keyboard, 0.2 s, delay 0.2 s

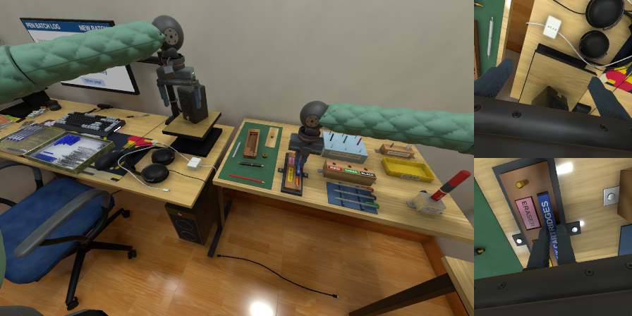R 243 485 508, 0 100 0, 96 0 -28, 12. L -198 289 617, 0 100 0, -99 0 13, 110. Camera 525, 0 67 74, 100 0 0

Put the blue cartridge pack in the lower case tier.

R> x2
